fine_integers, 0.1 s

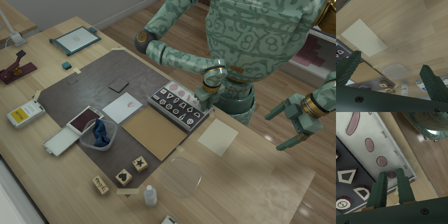R 350 -55 16, 1 0 -100, -82 57 0, 17. L 467 196 177, 21 -36 -91, 86 50 0, 100. Base. Camera 951 60 753, -54 -26 -80, -46 89 2
34954,-5461,1644,-14609,27714,-10,1700,46667,19622,17692,13760,23892,-2960,10023,0,0,0

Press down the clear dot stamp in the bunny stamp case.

34715,-5310,1640,-14593,27705,-8,1700,46677,19612,17695,13760,23890,-2958,10023,0,-9,-2
